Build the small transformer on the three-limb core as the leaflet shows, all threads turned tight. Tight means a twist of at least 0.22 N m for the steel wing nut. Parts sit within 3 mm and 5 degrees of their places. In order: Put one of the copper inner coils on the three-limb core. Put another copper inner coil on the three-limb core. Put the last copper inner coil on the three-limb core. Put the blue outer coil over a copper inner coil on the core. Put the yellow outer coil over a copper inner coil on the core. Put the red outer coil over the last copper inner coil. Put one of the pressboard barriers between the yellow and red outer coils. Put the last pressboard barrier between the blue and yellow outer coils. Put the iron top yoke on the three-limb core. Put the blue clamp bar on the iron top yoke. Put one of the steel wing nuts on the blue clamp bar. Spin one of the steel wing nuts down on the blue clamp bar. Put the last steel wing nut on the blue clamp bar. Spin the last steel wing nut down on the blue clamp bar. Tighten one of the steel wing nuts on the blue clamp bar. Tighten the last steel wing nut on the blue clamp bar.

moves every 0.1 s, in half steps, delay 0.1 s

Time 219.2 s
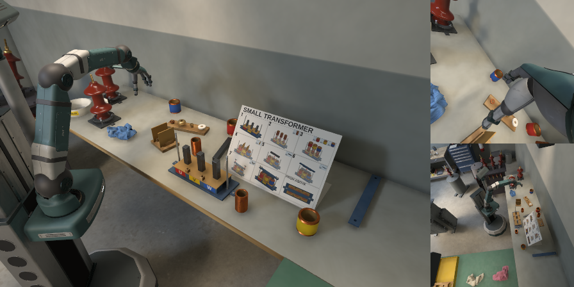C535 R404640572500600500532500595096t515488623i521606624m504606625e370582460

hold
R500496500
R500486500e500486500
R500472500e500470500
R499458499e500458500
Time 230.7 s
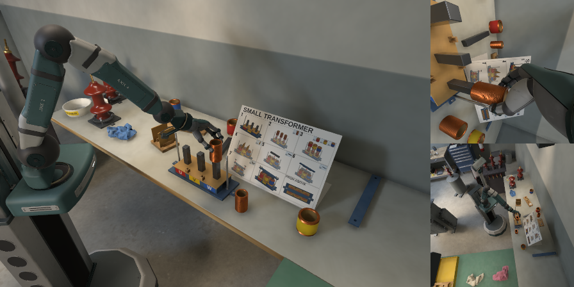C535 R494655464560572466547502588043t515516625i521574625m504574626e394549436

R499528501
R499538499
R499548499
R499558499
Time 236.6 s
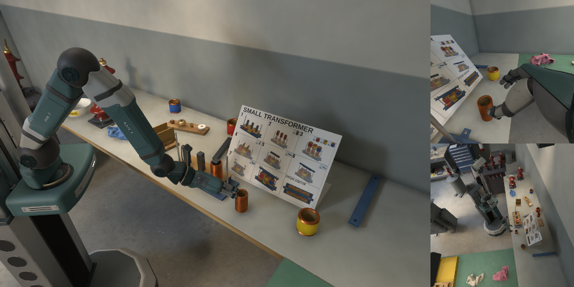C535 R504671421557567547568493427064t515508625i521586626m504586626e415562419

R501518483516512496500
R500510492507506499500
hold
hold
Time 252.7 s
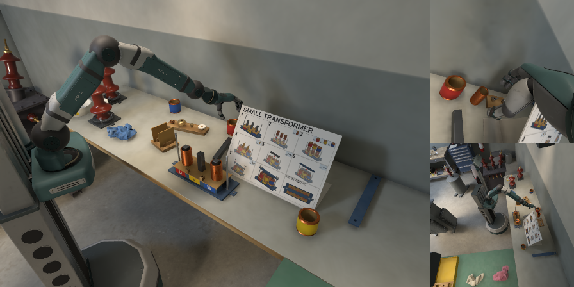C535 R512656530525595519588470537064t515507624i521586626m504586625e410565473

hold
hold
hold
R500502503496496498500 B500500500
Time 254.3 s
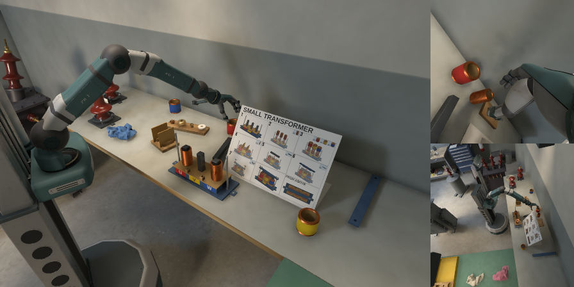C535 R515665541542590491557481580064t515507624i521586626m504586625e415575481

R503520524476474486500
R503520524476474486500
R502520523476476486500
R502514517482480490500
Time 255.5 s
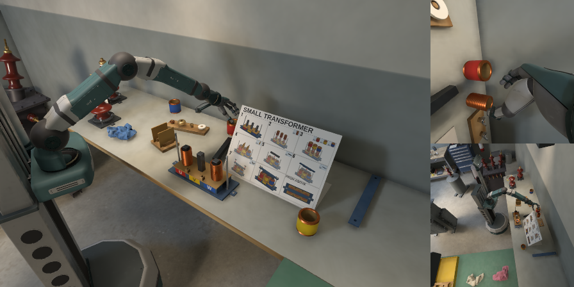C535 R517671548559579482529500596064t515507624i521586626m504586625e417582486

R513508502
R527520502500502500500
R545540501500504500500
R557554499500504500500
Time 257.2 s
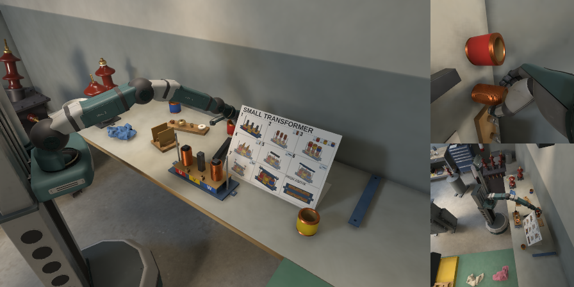C535 R533689546558579479534500594055t515512624i521582626m504581625e428607488

Ri500495500m500495500
Rt500504500i500495500m500495500
Rt500504500i500495500m500495500
Rt500504500i500495500m500500499
Rt500502500i500498500m500499500
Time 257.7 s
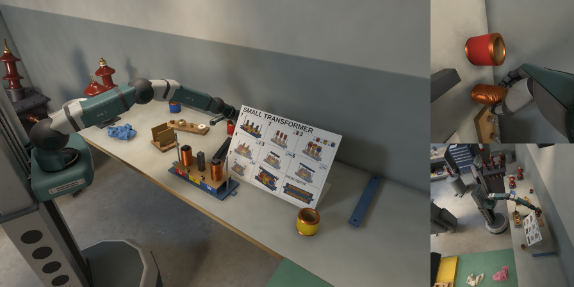C535 R533689546558579479534500594045t516516625i521576626m504576626e428607488

Rt500507499i500496499m500497499
Rt500512498i500492498m500495499
Rt500513498m500495499
Rt501514498i499491499m500493499
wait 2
R500482500
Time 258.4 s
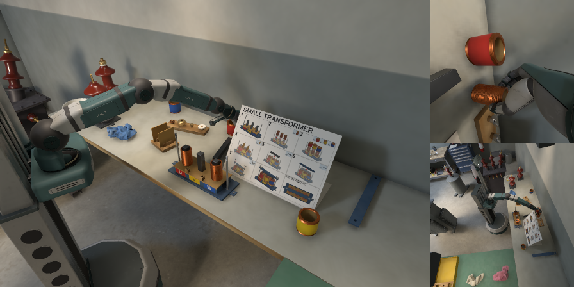C535 R533689546558579479534500594043t516517624i521575626m504575626e428607488

R499460499
R496428493
R492406486
R489396477500502500500
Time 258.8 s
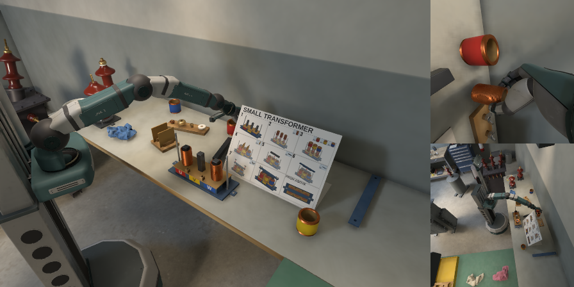C535 R533679545558579479534500594043t517517625i521574626m504575626e425597486

R487392471t498514497i500491498m501495498
R485390470500504500500
R484390468
R484392468
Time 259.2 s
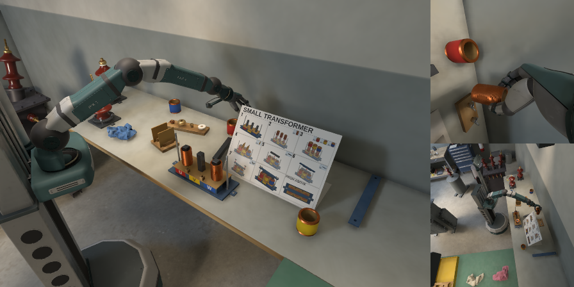C535 R530660540558579478536500593043t516517624i521574626m504575625e421585482

R484392468500502500500
R484392468500504500500
R484390468
R481394468
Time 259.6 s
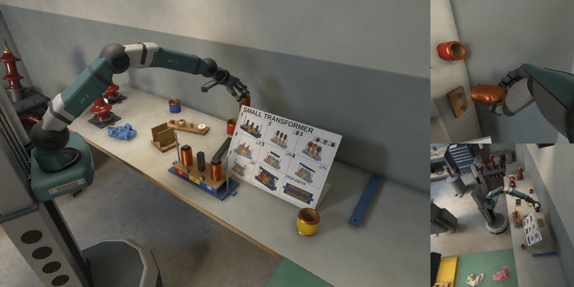C535 R527638534558579477537500593043t516517624i521574625m504575625e414571477

R479398463500504500500
R466416447500506500500
R456438429500506500500
R446476419499508501500
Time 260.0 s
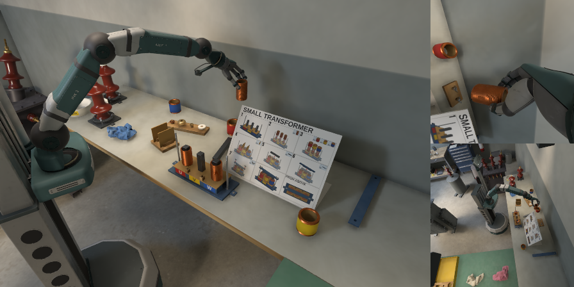C535 R520617524557579476540499592043t516517624i521574625m504575625e402558468

R442510415499508501500
R442540417499510501500
R442552420500508500500
R440558424500508500500
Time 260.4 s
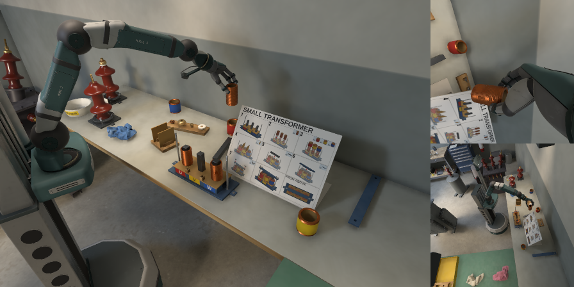C535 R510619510556579473544500590043t515517624i521574625m504575625e393550462

R440558427499508501500
R437558430500508503500
R436558431499508501500
R434558433500508500500
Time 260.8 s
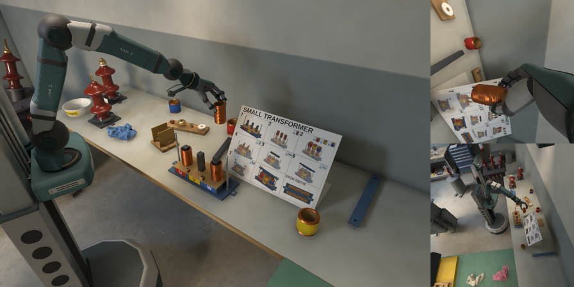C535 R497631495554579470550500587043t515517624i521574625m504575625e385546456

R433558434500508500500
R434558438499508501500
R438558446499508501500
R459554465
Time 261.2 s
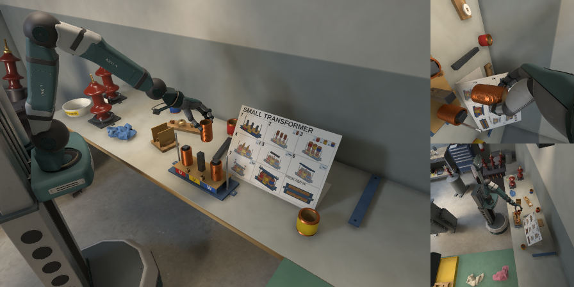C535 R481645480552579466555500584043t515517624i521574625m504575625e378543452

R481546482
R497526494
R500508497
hold
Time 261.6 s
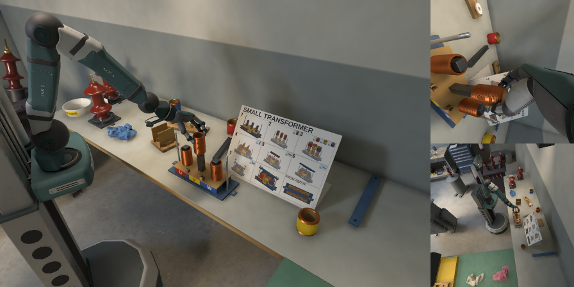C535 R477653477551579466556500583043t515517624i521574625m504575625e380544452

hold
Rt501514498
hold
hold
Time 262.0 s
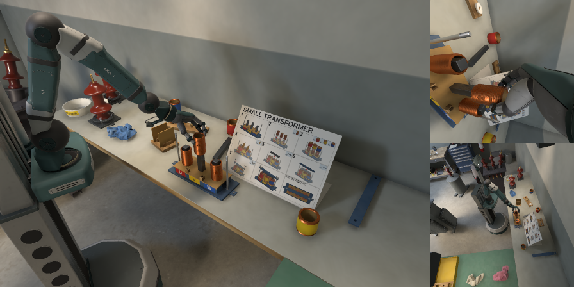C535 R477653477551579465556500583043t516517624i521574625m504575625e380544452

R500506503
R500518503500500503500
R500526503
R500530500
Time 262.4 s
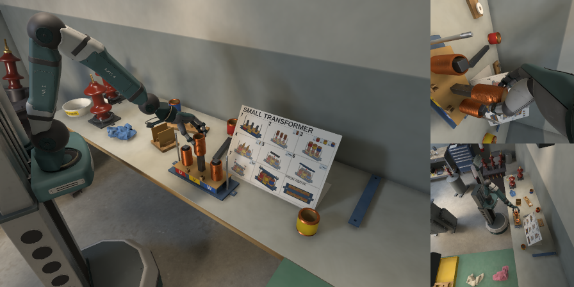C535 R477655477551579466556500583043t516517624i521574625m504575625e382544453

R499540499
R499550499
R500556500
R499558501
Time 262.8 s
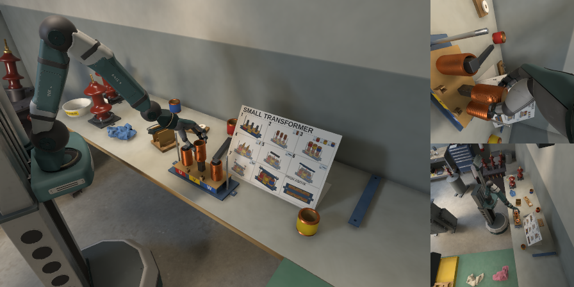C535 R477663477550579465556501583043t517517624i521574625m504575625e389547455

R499552501
R497542500
R499528499t498514498
R499520499
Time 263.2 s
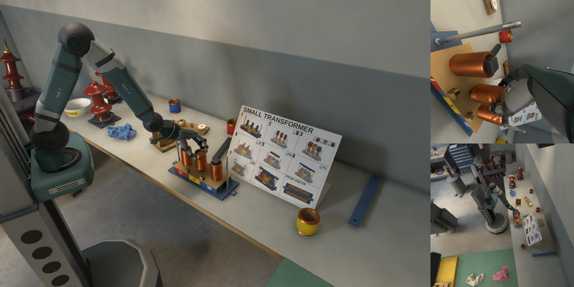C535 R477675477550579465556501583043t517517624i521574625m504575625e399553458

R500510500
hold
hold
R500500500t500511498i500494499m500496499
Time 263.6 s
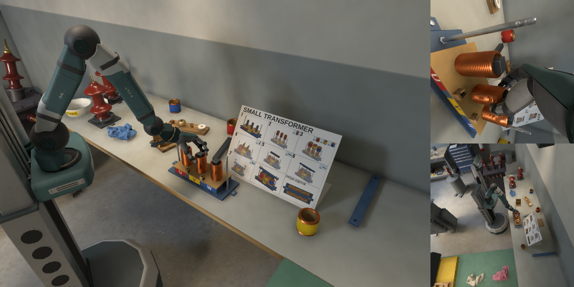C535 R477678477550579465556501583043t515517624i521574625m504575625e401554459

Rt500504500i500498500m500499500
Rt500499500i500501500m500501500
Rt500497500i500503500m500503500
Rt500496500i500505500m500505500
Rt500492500i500510500m500509500
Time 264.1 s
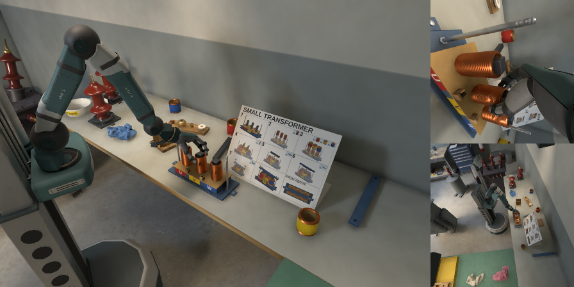C535 R477678477550579465556501583046t515514624i521575625m504576625e401554459

Rt500495500i500508500m500507500
hold
Rt500501500
Rt500501500
